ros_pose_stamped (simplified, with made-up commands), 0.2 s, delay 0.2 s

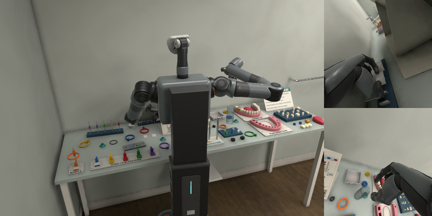R 419 -431 1182, 0 1 -100, 95 -32 0, 17, tips 17 23 124, 26 69 125, 6 44 75, -13 40 67. L 617 108 867, 5 -11 -99, -33 94 -13, 9, tips 18 -28 107, 26 -64 107, 6 -44 74, -13 -40 66. Base. Camera -1190 234 1754, 91 -8 -40, -11 -99 -4
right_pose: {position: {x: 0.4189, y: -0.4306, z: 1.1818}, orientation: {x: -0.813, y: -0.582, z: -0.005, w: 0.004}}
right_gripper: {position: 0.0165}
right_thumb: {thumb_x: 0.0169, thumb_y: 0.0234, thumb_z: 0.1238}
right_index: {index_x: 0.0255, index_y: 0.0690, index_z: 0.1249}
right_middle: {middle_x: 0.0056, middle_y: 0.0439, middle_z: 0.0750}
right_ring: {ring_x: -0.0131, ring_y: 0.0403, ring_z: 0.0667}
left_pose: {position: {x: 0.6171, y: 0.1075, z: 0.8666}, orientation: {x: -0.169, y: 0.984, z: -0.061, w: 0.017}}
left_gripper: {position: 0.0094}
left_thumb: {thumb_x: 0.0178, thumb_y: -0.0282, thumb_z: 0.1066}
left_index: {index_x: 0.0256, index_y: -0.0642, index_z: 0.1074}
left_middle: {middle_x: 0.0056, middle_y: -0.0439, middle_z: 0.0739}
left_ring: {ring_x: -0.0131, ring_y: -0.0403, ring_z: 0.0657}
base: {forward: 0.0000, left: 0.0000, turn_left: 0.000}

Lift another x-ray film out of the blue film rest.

right_pose: {position: {x: 0.4191, y: -0.4306, z: 1.1818}, orientation: {x: -0.813, y: -0.582, z: -0.005, w: 0.004}}
right_gripper: {position: 0.0164}
right_thumb: {thumb_x: 0.0172, thumb_y: 0.0229, thumb_z: 0.1237}
right_index: {index_x: 0.0259, index_y: 0.0684, index_z: 0.1249}
right_middle: {middle_x: 0.0056, middle_y: 0.0439, middle_z: 0.0751}
right_ring: {ring_x: -0.0132, ring_y: 0.0403, ring_z: 0.0663}
left_pose: {position: {x: 0.6182, y: 0.1010, z: 0.8668}, orientation: {x: -0.169, y: 0.984, z: -0.061, w: 0.017}}
left_gripper: {position: 0.0103}
left_thumb: {thumb_x: 0.0172, thumb_y: -0.0266, thumb_z: 0.1074}
left_index: {index_x: 0.0261, index_y: -0.0663, index_z: 0.1086}
left_middle: {middle_x: 0.0056, middle_y: -0.0439, middle_z: 0.0753}
left_ring: {ring_x: -0.0132, ring_y: -0.0403, ring_z: 0.0671}
base: {forward: 0.0002, left: 0.0000, turn_left: 0.000}
